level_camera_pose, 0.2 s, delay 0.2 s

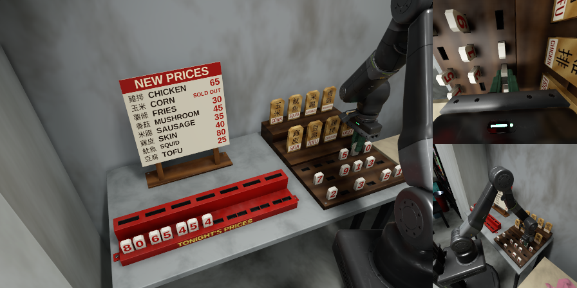R 474 658 805, 0 100 0, -33 0 94, 11. Base. Camera 685, -3 61 79, 100 5 0
R618665451500600500467500594011 B500500500

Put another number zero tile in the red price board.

R613648448500600500467500594000
